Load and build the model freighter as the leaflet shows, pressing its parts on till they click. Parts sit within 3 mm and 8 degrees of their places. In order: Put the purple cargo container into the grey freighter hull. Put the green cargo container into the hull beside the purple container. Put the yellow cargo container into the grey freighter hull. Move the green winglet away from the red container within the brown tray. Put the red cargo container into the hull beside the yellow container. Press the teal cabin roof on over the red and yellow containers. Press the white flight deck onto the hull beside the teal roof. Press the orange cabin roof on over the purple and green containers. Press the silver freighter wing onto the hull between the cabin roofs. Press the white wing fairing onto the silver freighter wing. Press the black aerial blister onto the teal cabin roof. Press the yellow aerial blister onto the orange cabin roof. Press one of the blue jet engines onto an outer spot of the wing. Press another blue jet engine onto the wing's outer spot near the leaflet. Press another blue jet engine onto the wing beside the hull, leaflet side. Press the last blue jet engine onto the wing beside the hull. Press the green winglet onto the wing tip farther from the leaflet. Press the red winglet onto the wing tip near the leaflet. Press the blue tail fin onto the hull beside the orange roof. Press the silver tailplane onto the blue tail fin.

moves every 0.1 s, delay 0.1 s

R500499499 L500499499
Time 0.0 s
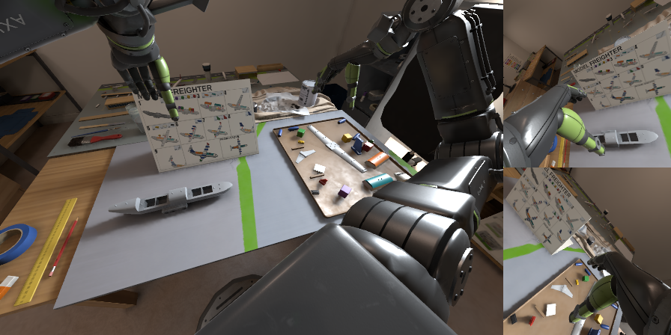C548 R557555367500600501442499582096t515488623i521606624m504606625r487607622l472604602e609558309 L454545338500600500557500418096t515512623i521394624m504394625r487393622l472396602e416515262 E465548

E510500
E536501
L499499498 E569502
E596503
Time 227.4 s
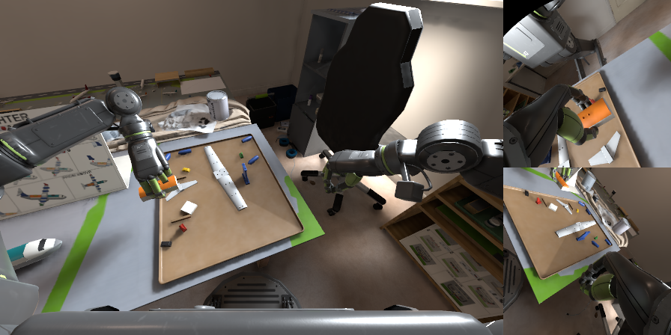C549 R554592313500600500423500564000t515542624i524550625m506550625r490541560l478541555e633553254 L434599318499600500454500589040t515481624i523426625m507426625r490457556l478458550e382554283 E500549

B497506500
B493513500
L498500498 B490521499
B486528499
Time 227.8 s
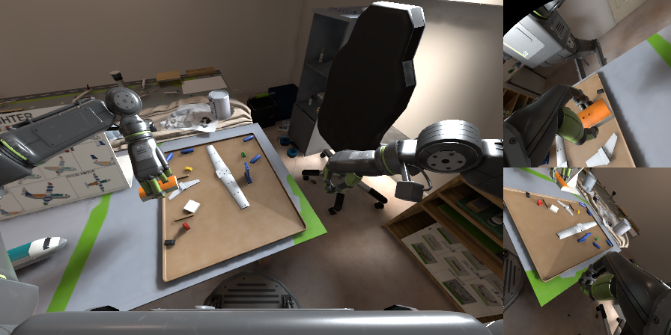C549 R553592313499600500423500564000t515542624i524550625m506550625r490541560l478541555e633553254 L433599317499600499455500589040t515481624i523426625m507426625r490457556l478458550e382554283 E500549

B483535499
Lt503479495m499510497 B480540499
B478545499
B475550499
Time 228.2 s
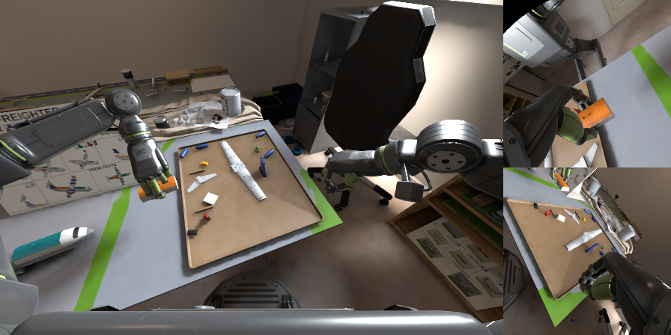C549 R553592313500600500423500564000t515542624i524550625m506550625r490541560l478541555e635553255 L433599317499600499454500589040t516481624i523426625m506426625r490457556l478458550e384554283 E500549

B473554499
B472558499
B471560499
B469562498
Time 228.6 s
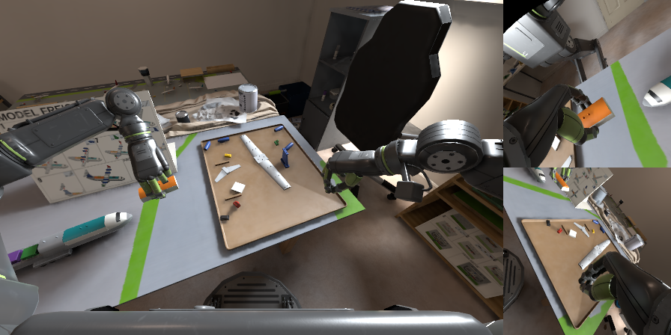C549 R553592313500600500423500564000t515542624i524550625m506550625r490541560l478541555e636553256 L433599318499600500454500589040t516481624i523426625m506427625r490457556l478458550e385554284 E500549

B469563498
B469563499
B469562499
Lt501480495 B470561499
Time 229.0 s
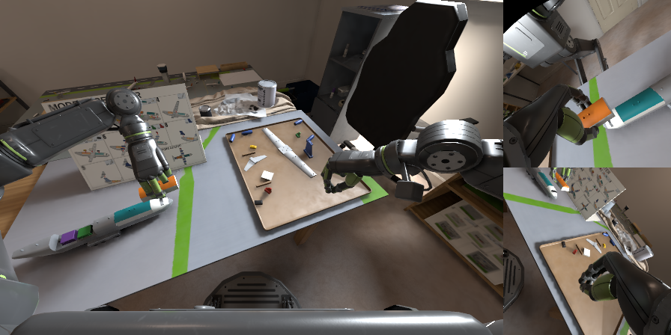C549 R554592313500600500423500564000t515542624i524550625m506550625r490541560l478541555e637553256 L434599318499600500454500589040t516481624i523426625m506427625r490457556l478458550e386554284 E500549

B472558498
B473555498
B475551499
B477547499
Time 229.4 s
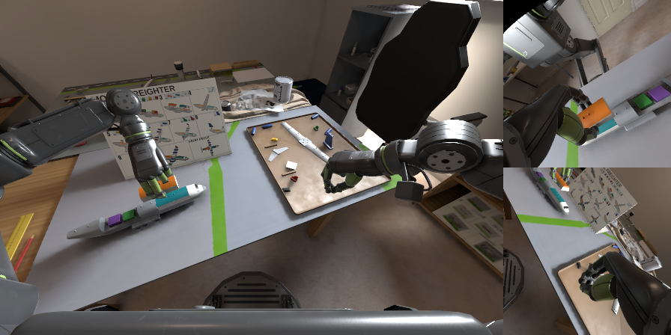C549 R554592313500600500423500564000t515542624i524550625m506550625r490541560l478541555e636553256 L434599318499600500454500589040t516481624i523426625m506427625r490457556l478458550e386554284 E500549

B479541499
B482535499
B486529500
B489523500
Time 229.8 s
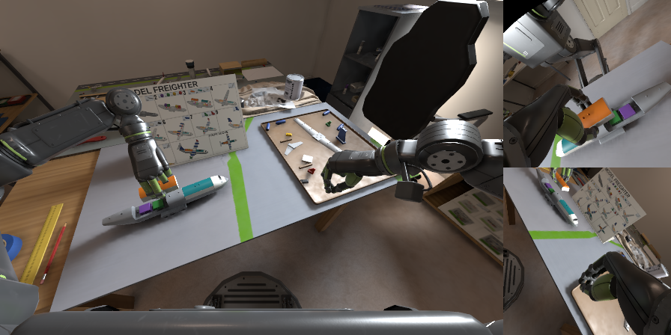C549 R554592313500600500423500564000t515542624i524550625m506550625r490541560l478541555e635553255 L434599318499600500454500589040t516481624i523426625m506427625r490457556l478458550e385554284 E500549

Lt500480495i500511498 B492516500
B496509500
hold
hold
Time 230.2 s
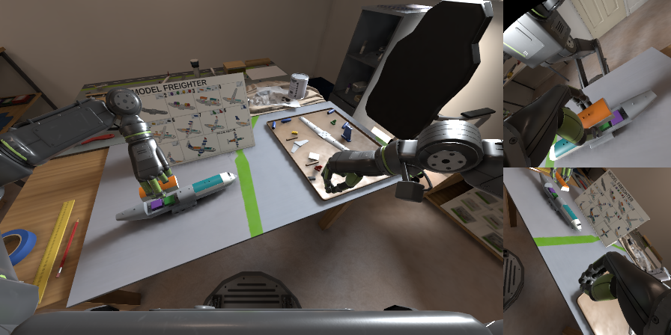C549 R554592313500600500423500564000t515542624i524550625m506550625r490541560l478541555e634553254 L434599318499600500454500589040t515481624i524427625m506426625r490457556l478458550e383554283 E500549

hold
hold
hold
R488500502 L489509495
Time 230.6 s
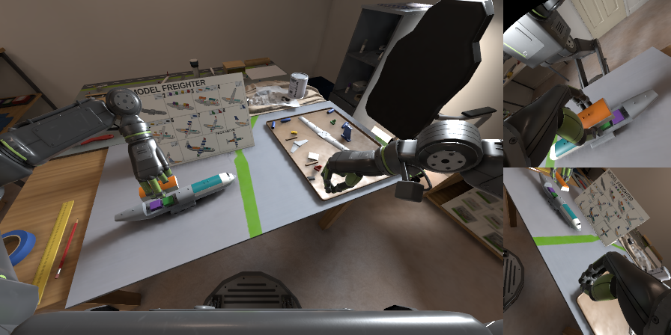C549 R554592313500600500423500564000t515542624i524550625m506550625r490541560l478541555e633553254 L434599318499600500455500589040t514481624i524427625m506426625r490457556l478458550e382554283 E500549

R475501506 L482518492500499500500
R460503510 L486521494
R449503514500501500500 L495519498t502479496
R442504517 L500512500
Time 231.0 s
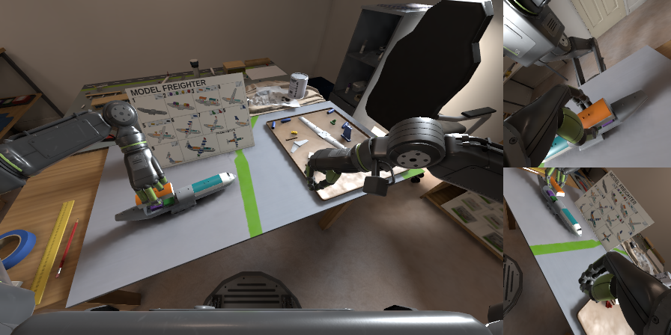C549 R541593317500600500423500564000t515542624i524550625m506550625r490541560l478541555e629555266 L429607316499600499454500589040t514481624i524427625m506426625r490457556l478458550e380556279 E500549

R438505518e455507564
R436504517501501500500 L500499499
R435504517
R435504517501501500500
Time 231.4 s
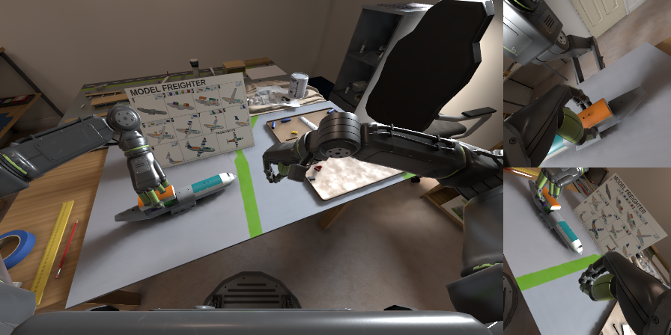C549 R513595324500600499424500565000t515542624i524550625m506550625r490541560l478541555e610559294 L429609315499600499454500589040t514481624i524427625m506426625r490457556l478458550e380557278 E500549

R436504518
R437505518e439500528
R439505518501501500500 Lt503479495i498510498
R447506516
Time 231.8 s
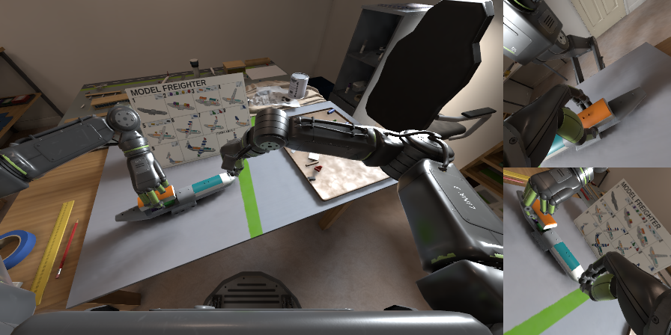C549 R484598332501600499424501565000t515542624i524550625m506550625r490541560l478541555e582561310 L429610315499600499454500589040t514481624i524427625m506426625r490457556l478458550e380558278 E500549

R459509513501501501500
R478514507
R495516502
R503511501
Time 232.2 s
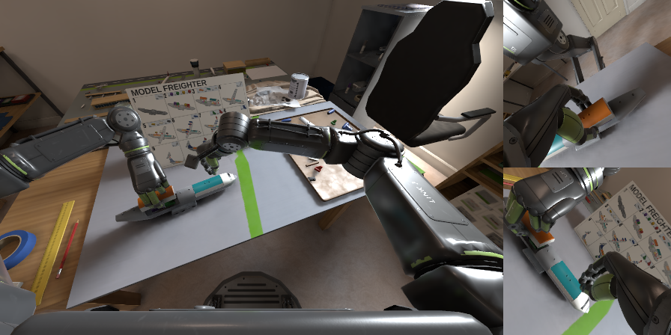C549 R469604336501600499425501566000t515542624i524550625m506550625r490541560l478541555e564563314 L429610315499600499454500589040t515481624i523426625m506427625r490457556l478458550e381557278 E500549

hold
hold
R501499499
hold
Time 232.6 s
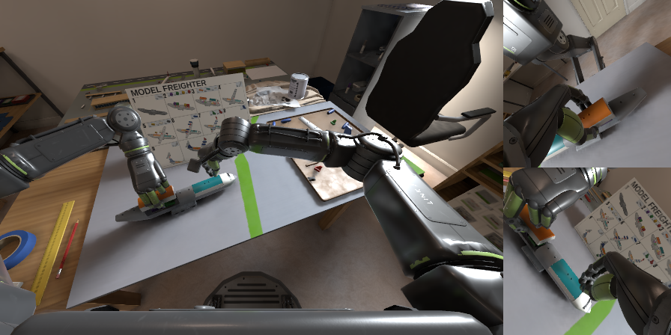C549 R470606337500600500425500566000t515542624i524550625m506550625r490541560l478541555e564565314 L429610315499600499454500589040t515481624i523426625m506427625r490457556l478458550e380557278 E500549

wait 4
L502498499
hold
hold
hold
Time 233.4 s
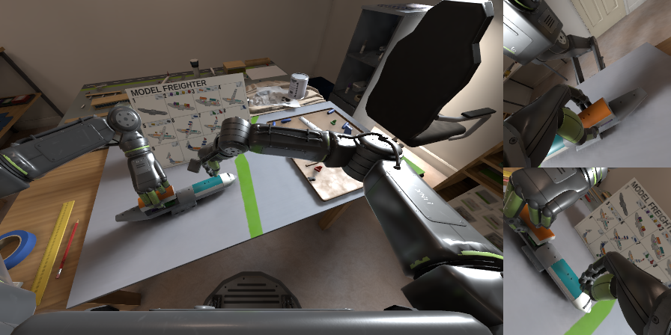C549 R470606337500600500425500566000t515542624i524550625m506550625r490541560l478541555e565565314 L429609315499600499454500589040t515481624i523426625m506427625r490457556l478458550e381557278 E500549

L501500499500501500500
L502501499500502500500
L502501499500502500500
L502501499499502500500
hold
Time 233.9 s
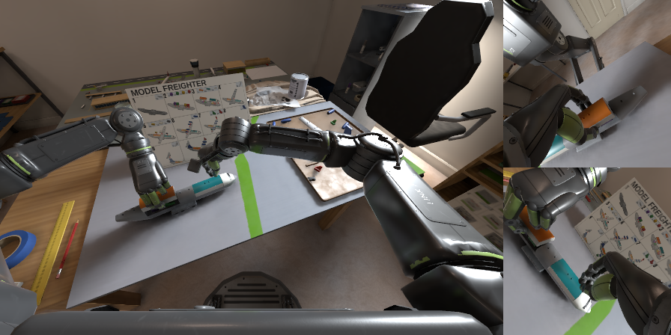C549 R470606337500600500425500566000t515542624i524550625m506550625r490541560l478541555e565565314 L430610315500600499456501590040t515481624i523426625m506427625r490457556l478458550e381558279 E500549

Lt501479495
hold
hold
hold
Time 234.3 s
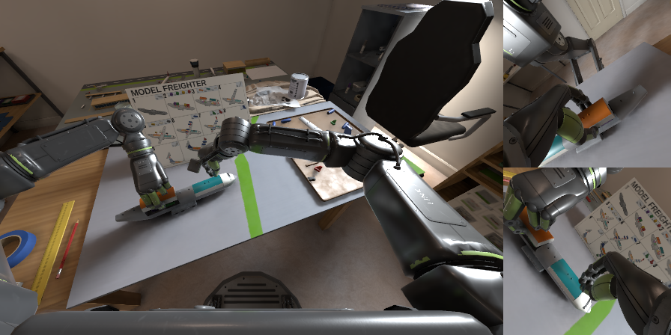C549 R470606337500600500425500566000t515542624i524550625m506550625r490541560l478541555e565565314 L430611315500600498457501590040t515481624i523426625m506427625r490457556l478458550e381558279 E500549

L500498500500500502500
L500498500499500504500
L501499499499500504500
L501500499499501504500
L500501499499501504500
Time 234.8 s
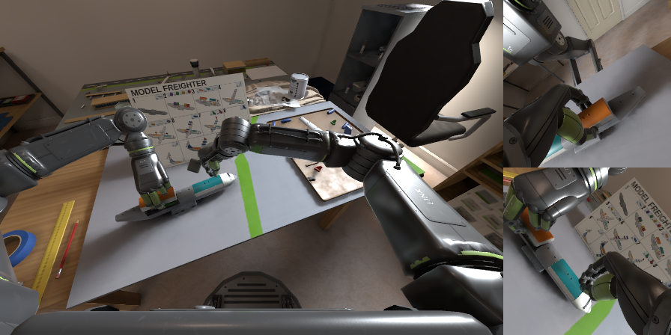C549 R470606337500600500425500566000t515542624i524550625m506550625r490541560l478541555e564565314 L429611315495600497456500590040t515481624i523426625m506427625r490457556l478458550e382558281 E500549

L501503500499500503500
L502502500
L503500500
L503499500
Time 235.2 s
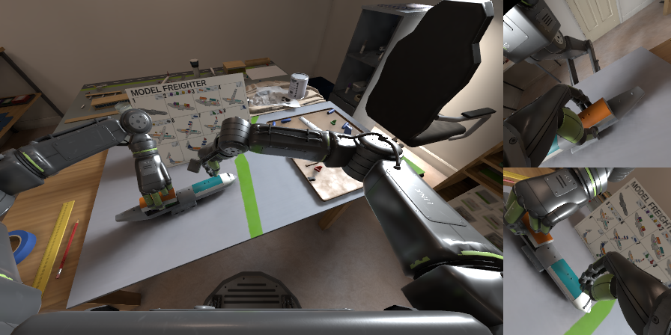C549 R470606337500600500425500566000t515542624i524550625m506550625r490541560l478541555e564565314 L429612315491600496457500590040t515481624i523426625m506427625r490457556l478458550e383558282 E500549

L503499500
L502500500500500499500
L501501499
R502499499 L500501499501500498500
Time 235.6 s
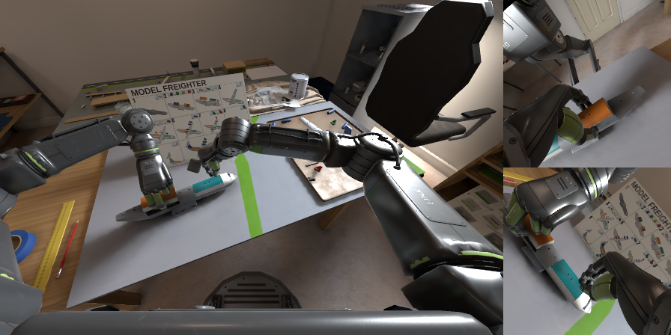C549 R470606337500600500425500566000t515542624i524550625m506550625r490541560l478541555e565565314 L430612316492600496457500590040t515481624i523426625m506427625r490457556l478458550e384559283 E500549

L500501499502500498500
L500500499502500498500
L500500499501500497500
L500501498501500497500
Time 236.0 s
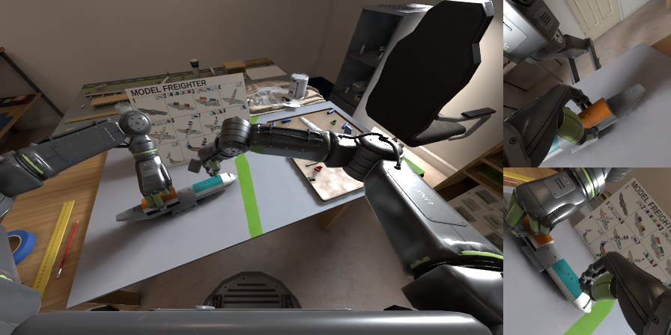C549 R470606337500600500425500566000t515542624i524550625m506550625r490541560l478541555e565565314 L430613316495600498457500590040t515481624i523426625m506427625r490457556l478458550e383559281 E500549

L500501499501500498500
L500502499501500498500
L500504500t500480495i500510498
L500503500
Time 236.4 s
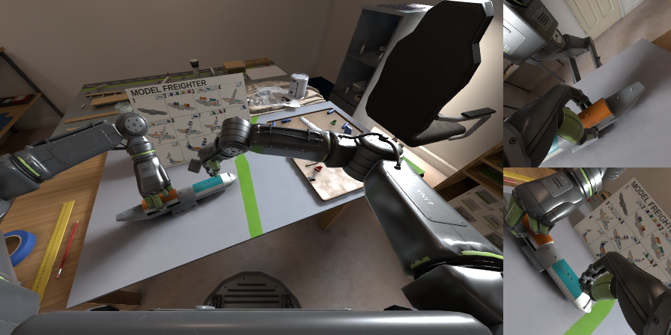C549 R470606337500600500425500566000t515542624i524550625m506550625r490541560l478541555e565565314 L430614316499600499457500590040t515481624i523426625m506427625r490457556l478458550e382560280 E500549

L501501499
R502503499 L501501499
R503507500 L501502498
R503509500 L502503498
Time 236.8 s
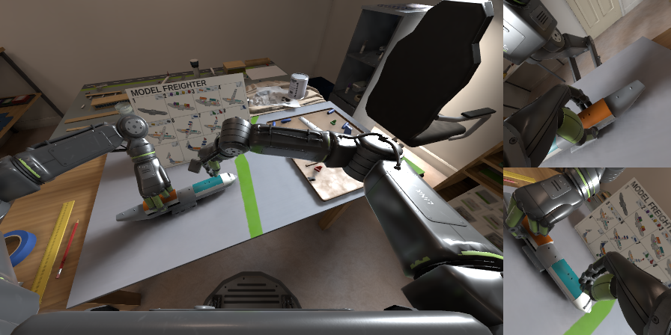C549 R470606337500600500425500566000t515542624i524550625m506550625r490541560l478541555e565565314 L429616316499600499457501590040t515482624i524427625m506427625r490457556l478458550e382560280 E500549

R501510499
R500509499 L501501498
R500508499 L501502499
R501505499
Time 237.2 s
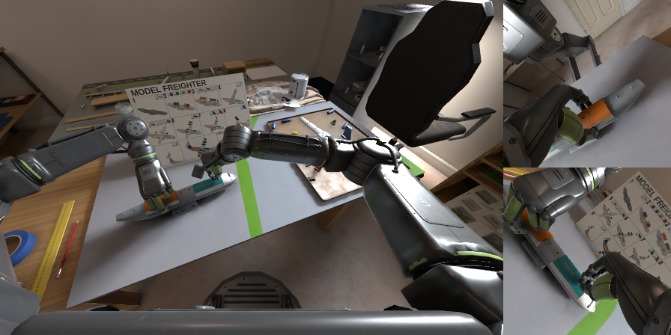C549 R470611337500600500425500566000t515542624i524550625m506550625r490541560l478541555e565568313 L430617315499600499457500590040t515482624i524427625m506427625r490457556l478458550e382561280 E500549

hold
Rt502515494i498493497m500493496 L500500500t501479496
Rt503527487i496487494m499487492r500501499l500500499
Rt504533482i495484492m498485490r500501498l500500498
Rt504530483r500501497l500501498
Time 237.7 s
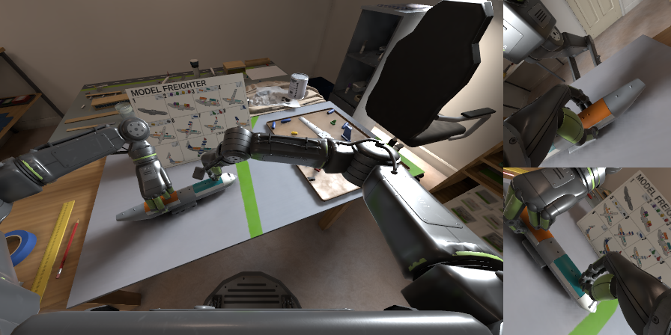C549 R470612337500600500425500566000t515544623i524549625m506549624r490541560l478541555e565569313 L430617316499600499457501590040t515482624i524427625m506427625r490457556l478458550e382561280 E500549

Rl500501498
Rm499486492r500501498l500501498
hold
Rt504527485r500501499
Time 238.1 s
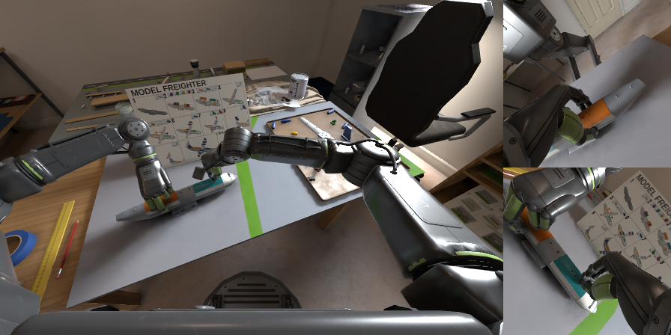C549 R470612337500600500425500566000t515547622i524549625m506548624r490542557l478542552e565569313 L430617316499600499457500590040t515481624i524427625m506427625r490457556l478458550e382561280 E500549

Lt502475494i498512498m500511497
R502503499 Lt503466489i498517496m500516495l500500501
R502504499t503520489i497489495m500491494r499501498l500501498 Lt503465489i498518496
R503505498t501512494i498493497m500495497 L501502499t504464488i498519495m499517494
R502506498t500503498i499498500m500499500r500501498l500501498 L501504499l501500500
R501508497t499497500i500501501m500502501 L500506499
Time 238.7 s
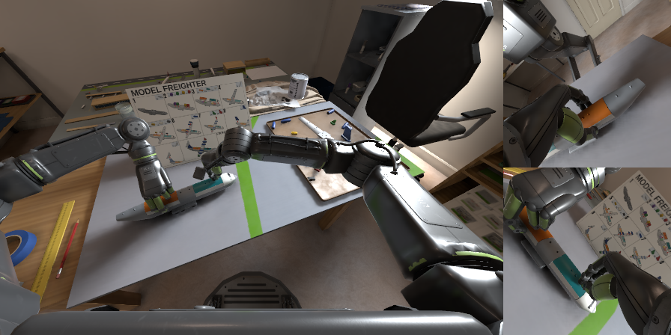C549 R470612338499600501425499566000t515546622i525549625m505548624r490544555l478543550e565569313 L430617316499600499457500590039t515481624i523427625m506427625r490457556l478458551e382561280 E500549

R502509498m500502501r500499502l501499502e500502500 L500508499
R502511498r500498503l501498503e500502500 L501511499
R502512498t500507497i500500499m500499499r500498504l501498504e499502500 L501512500
R502514498t502519492i498493497m499493496r500499503e500505499 L501514500e501501501
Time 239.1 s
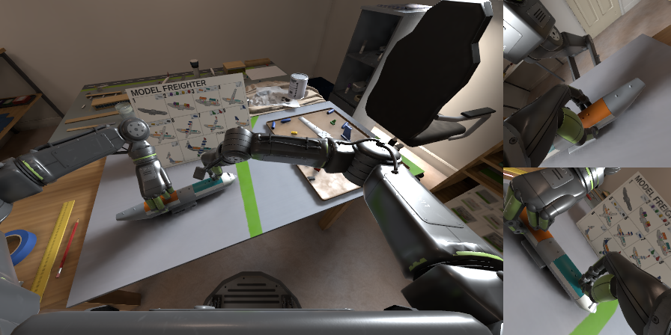C549 R470612338499600501425498566000t514542623i524548625m505549625r490543556l478542551e565568314 L429617316499600500457500590039t515481624i523427625m506427624r490457556l478458551e381561281 E500549

R502515498t504530484i496488493m499487492r500500501 L500515500
Rt505529485i496488494m500487492r500501499l500500499 L500515500
Ri497487493r500501498l500501498 L500514500
R505511503i501485492r500501498 L500510501
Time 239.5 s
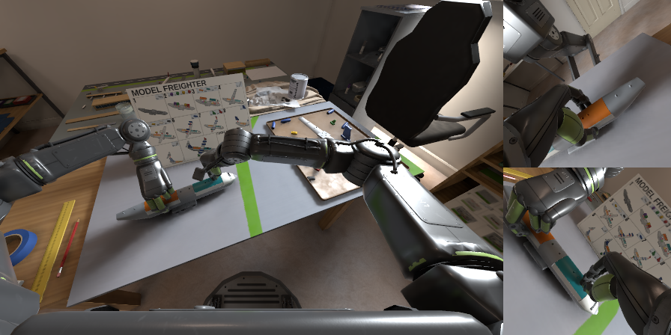C549 R469612337498600501425498566000t513546621i519549624m506548624r490542558l478541553e565568314 L429618317499600500457499590039t515482624i523428625m506428624r490457556l478458551e381560281 E500549

R505507503t506528485i500484492m498486491 L500505501
R503503501 L500501500
R503500500t505526485i497485493m497487492r500500499 L500498500
R502498498t503518490i497490496m499490494r499501498l500501498 L501497500
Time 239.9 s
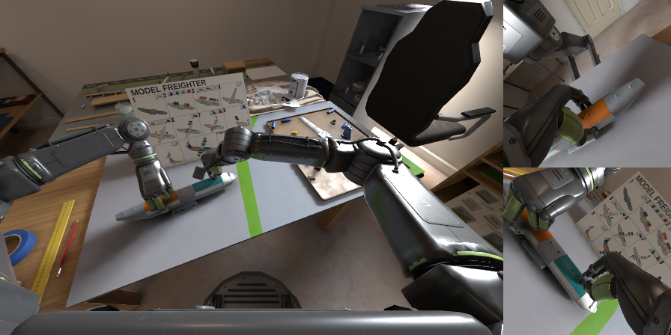C549 R470611337499600501425499566000t515548621i523549624m506548624r490543557l478542551e565568313 L429617316499600500457500590039t515482624i523427625m506428624r490457556l478458551e382560280 E500549

R501495498t501510494i498495498m498495497 L501496500
R501494498t500502498i499498500m497499500r500501498l500501498 L501495499
R501495499t499495501i501501501m498502502
Rt500495501r500499501l501499502 L501496499
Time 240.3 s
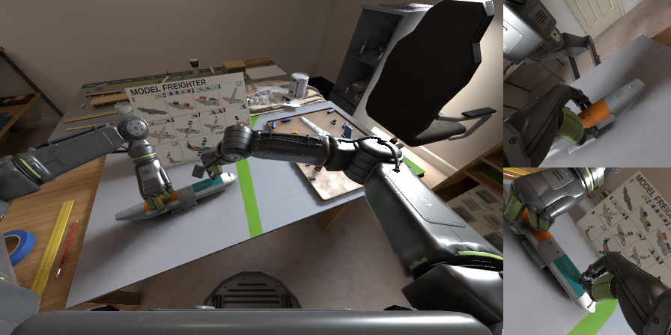C549 R471610337500600500425500566000t515547621i525550625m505549624r490544555l478543549e566567313 L430617316499600499457500590038t515481624i523427625m506427625r490457556l478458551e382560280 E500549

R501498499m500502501r500498504l501498504
Rt500497500r500498504l501498504
Rr500499503l501499503
Rr500500502
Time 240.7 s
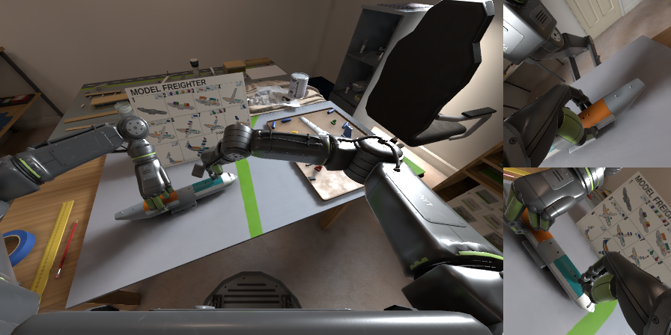C549 R471610337500600500425500566000t515544621i525550626m505550626r490542558l478541553e566567313 L430616316499600499457500590038t515481624i523427625m506427625r490457556l478458551e382560280 E500549

hold
Rt501505498i499498499m500497498r500500501l500499501
Rt503518493i497492497m499491495
Rt503519492i497492496m499490494r500501498l500501498 L501498499
Rt502509497i499497499m501496498l501501498 L501500499
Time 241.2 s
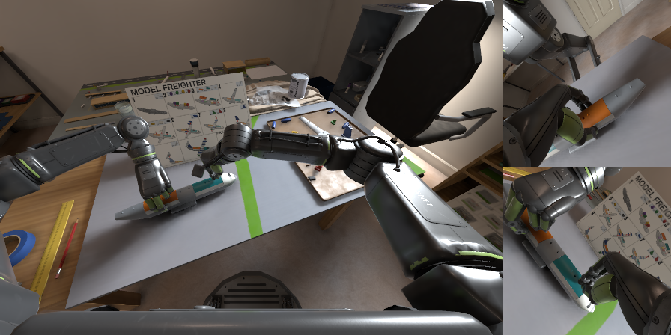C549 R471610337500600500425500566000t514545621i524548625m503549625r490542560l478540555e566566313 L430616316499600499457500590038t515481624i523427625m506427625r490457556l478458551e382560280 E500549

Rt501498501i500502501m502502501r500501497l501501498 L501501499t503473493i499514497m500513496
Rt501495501i501503501m503503501r500501498l500501498 L501500499t501490499i500505499m500505499
Rm502502501r499500500l500500499 Lt500501500i500499500m500499500
Ri500501500r500499502l500499501 Lt500503500i500497500m500497500
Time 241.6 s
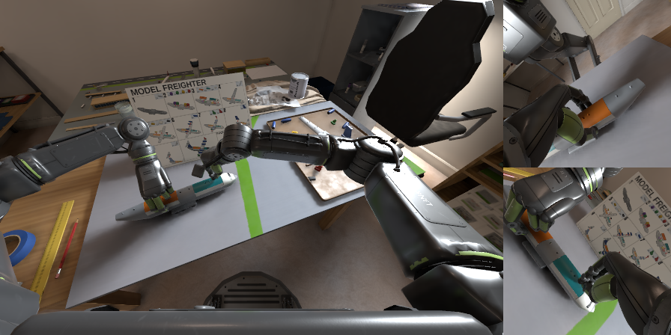C549 R471610337500600500425500566000t515545621i525550626m504549625r490543557l479541552e566567313 L430617315499600499457501590040t515482624i523427625m506427625r490457556l478458551e382560280 E500549

Rl500499502 Lt500504500i500495500m500495500
Rr500499502l500499502 Lt500508500i500491500m500491500r500502503l501502502
Rl501500502 Lt500505500i500495500m500494500r500501503l500501503
Lt500502500r500502506l500502506
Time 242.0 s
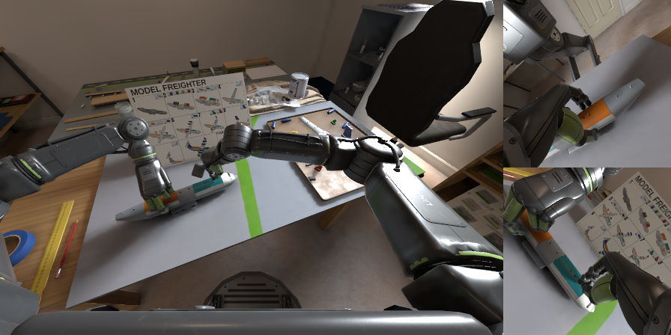C549 R471610337500600500425500566000t515543621i525549625m505549625r490542559l478540553e566567313 L430617316499600499457500590051t515487624i523421625m506421625r490458557l478459552e382560280 E500549

R501498499t500499500r500500501 L501498499t500499500r500501505
R501493499 L501491499r500500504l500500502
R501487499 L501482499r500500502l501500502
R501482499t500499501i501503501 L501471499r500500502
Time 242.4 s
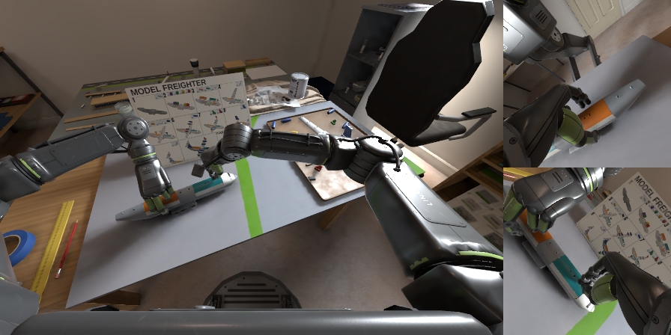C549 R471609337500600500425500566000t515543621i525549625m505549625r490542560l479540555e566566313 L430615316499600499457500590055t515489624i523418625m506418625r490459563l478461557e382559280 E500549

R501479499 L501465499
R501481499 L500468499r500500502l500500501
R500485499 L500475499l500500501
R500491499t499498500 L501486499
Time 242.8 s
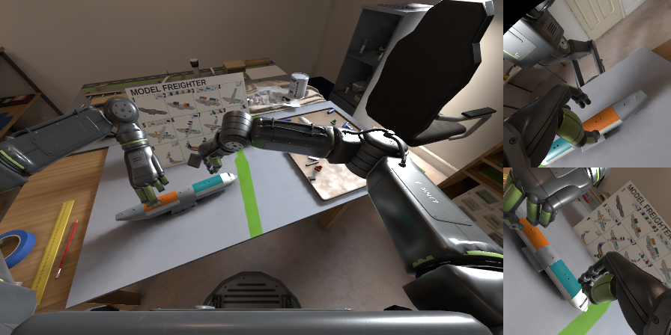C549 R471601337500600500425500566000t515543621i525551626m505550625r490542561l479540555e565562314 L430603316499600500457500590055t515489624i523418625m506418625r490459565l479461559e381556280 E500549

hold
Ri501500500
Ri501500500
Rt499499501i499500500m500499500 B500500501
Rt499500501i499500500 B501499509
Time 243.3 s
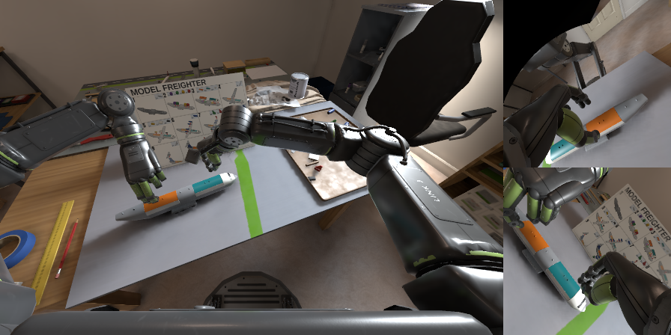C549 R471599337500600500425500566000t515543621i526550626m505550625r490542561l479540555e565561314 L430599315499600499457500590055t515489624i523418625m506418625r490459566l478461559e381555280 E500549

B502497525
B504495542
B505494554
Ri500499500m500499499 B505493562
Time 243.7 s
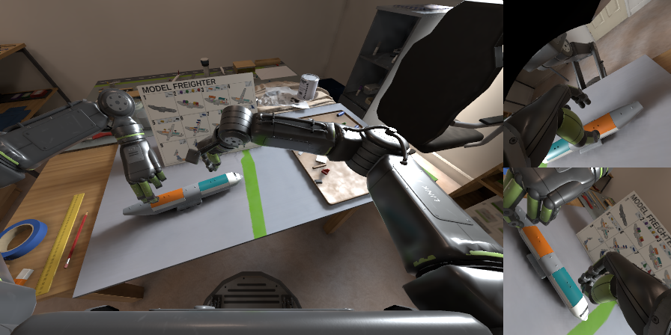C549 R471599337500600500425500566000t515543622i525550626m505549626r490542561l479540555e565561314 L430599316499600499457500590055t515489624i523418625m506418625r490459566l478461560e381555280 E500549

B505493564
R501499499 B505494561
B505495552
B504496539
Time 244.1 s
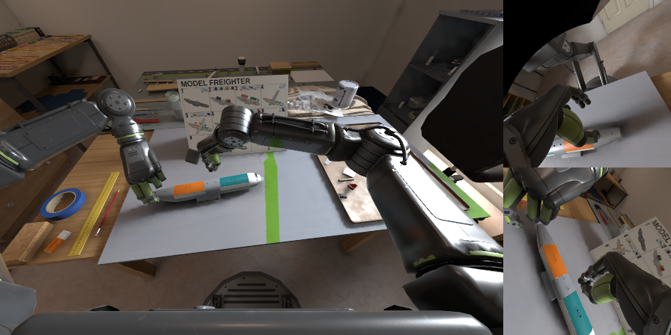C549 R471599337500600500425500566000t515543622i525550626m505549625r490542561l479540555e565561314 L430599315499600499457500590055t515489624i523418625m506418625r490459566l478461560e381555280 E500549

B502497522
Ri499498499
L501498499
hold
